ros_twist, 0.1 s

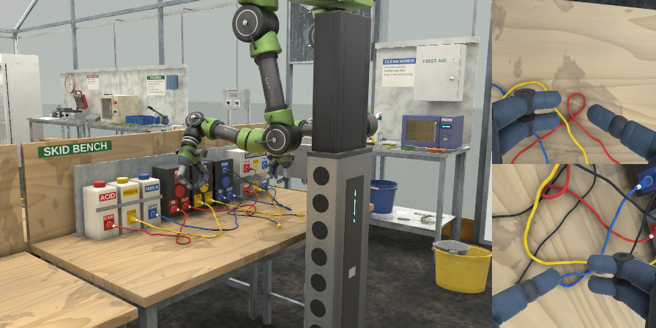R 298 -177 150, 40 0 -91, 85 -36 38, 24, tips 0 -21 130, 12 20 131, -12 20 131. L 262 333 203, -26 0 -97, 0 100 0, 24, tips 0 21 130, 12 -20 130, -12 -20 130. Base. Camera -920 1420 546, 65 -74 -16, -75 -66 0

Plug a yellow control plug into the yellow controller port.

right_twist: {linear: {x: -0.105, y: -0.039, z: -0.056}, angular: {x: 0.09, y: 0.28, z: -1.09}}
right_gripper: {position: 0.024}
right_thumb: {thumb_x: 0.000, thumb_y: 0.000, thumb_z: 0.000}
right_index: {index_x: 0.000, index_y: 0.000, index_z: 0.000}
right_middle: {middle_x: 0.000, middle_y: 0.000, middle_z: 0.000}
left_twist: {linear: {x: 0.000, y: 0.000, z: 0.000}, angular: {x: 0.00, y: 0.00, z: 0.00}}
left_gripper: {position: 0.024}
left_thumb: {thumb_x: 0.000, thumb_y: 0.000, thumb_z: 0.000}
left_index: {index_x: 0.000, index_y: 0.000, index_z: 0.000}
left_middle: {middle_x: 0.000, middle_y: 0.000, middle_z: 0.000}
cmd_vel: {linear: {x: 0.000, y: 0.000}, angular: {z: 0.00}}
